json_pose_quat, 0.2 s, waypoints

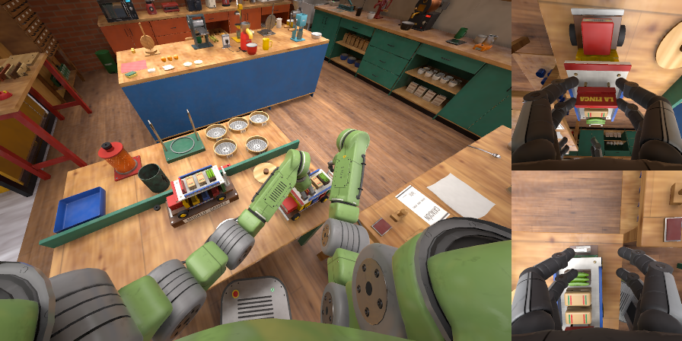R 519 -439 220, 14 -31 -94, -91 -42 0, 62, tips 19 -39 146, 18 39 146, -18 39 147, -18 -39 147. L 479 -247 185, 15 -31 -94, 91 42 1, 53, tips 18 35 146, 18 -35 146, -18 -39 147, -18 38 147. Base. Camera 108 -9 846, 60 -6 -80, -9 -100 0
{"right": {"position": [0.519, -0.439, 0.220], "rotation": [0.093, 0.830, -0.529, 0.146], "gripper": 0.062, "thumb": [0.019, -0.039, 0.146], "index": [0.018, 0.039, 0.146], "middle": [-0.018, 0.039, 0.147], "ring": [-0.018, -0.039, 0.147]}, "left": {"position": [0.479, -0.247, 0.185], "rotation": [0.148, 0.530, 0.830, -0.089], "gripper": 0.053, "thumb": [0.018, 0.035, 0.146], "index": [0.018, -0.035, 0.146], "middle": [-0.018, -0.039, 0.147], "ring": [-0.018, 0.038, 0.147]}, "base": [0.000, 0.000, 0.000]}

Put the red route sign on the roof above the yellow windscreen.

{"right": {"gripper": 0.063, "middle": [-0.018, 0.040, 0.147], "ring": [-0.018, -0.040, 0.147]}, "left": {"position": [0.480, -0.246, 0.182], "rotation": [0.148, 0.532, 0.829, -0.092], "middle": [-0.018, 0.002, 0.134], "ring": [-0.018, -0.002, 0.134]}}
